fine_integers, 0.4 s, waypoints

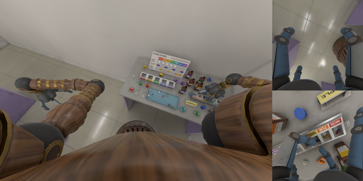R 385 -687 38, 0 0 -100, 99 -13 0, 21, tips 0 -21 163, 144 0 159, 0 20 163, -146 0 157. L 437 650 72, 0 0 -100, 69 -73 0, 195, tips 0 110 179, 110 0 179, 0 -110 179, -110 0 179. Camera 98 -8 838, 44 -3 -90, -8 -100 0
38538,-68741,3849,-23600,-20655,8,2150,0,-2068,16256,14443,13,15908,-5,2042,16281,-14623,12,15740,43697,65023,7191,-29150,-11604,-44,19540,0,10969,17886,10980,1,17880,0,-10981,17880,-10983,0,17879

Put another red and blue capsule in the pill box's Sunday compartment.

39462,-62361,9106,-23590,-20646,44,2347,0,-2107,16254,14573,13,15744,-5,2121,16292,-14573,12,15777,43651,65065,7190,-29198,-11590,-8,19540,0,10970,17886,10980,1,17880,0,-10981,17880,-10983,0,17879
